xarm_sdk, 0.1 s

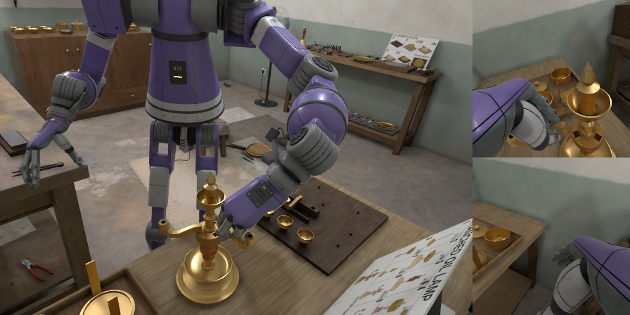R 358 -242 926, 26 33 -91, 79 -62 0, 96, tips 15 -12 123, 21 106 124, 4 106 125, -13 107 122. L 543 188 952, -26 -26 -93, -70 71 0, 5, tips 15 -35 124, 24 -54 126, 5 -55 125, -10 -43 56. Base. Camera 1003 184 1365, -87 1 -49, -2 100 7
right.set_servo_cartesian([358.1, -242.0, 926.3, -180.0, -25.1, 51.9])
right.set_gripper_position(850)
right.move_thumb(15.0, -12.0, 123.1)
right.move_index(21.1, 105.6, 124.2)
right.move_middle(4.0, 106.3, 125.3)
right.move_ring(-12.5, 106.7, 121.6)
left.set_servo_cartesian([543.0, 188.3, 951.6, -179.8, -21.2, -135.6])
left.set_gripper_position(43)
left.move_thumb(14.7, -35.0, 124.3)
left.move_index(23.5, -54.4, 125.8)
left.move_middle(5.1, -55.2, 124.8)
left.move_ring(-9.8, -43.0, 55.7)
base.move(0.0, 0.0, 0.0)

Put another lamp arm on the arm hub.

right.set_servo_cartesian([358.0, -241.9, 926.6, -179.9, -25.3, 51.8])
right.move_thumb(14.9, -12.0, 123.1)
left.set_servo_cartesian([540.1, 185.7, 950.5, -180.0, -20.2, -135.5])
left.set_gripper_position(0)
left.move_thumb(18.2, -53.1, 117.7)
left.move_index(21.4, -44.5, 122.0)
left.move_middle(5.0, -46.7, 120.3)
left.move_ring(-9.8, -43.0, 55.8)
base.move(0.1, 0.0, 0.0)
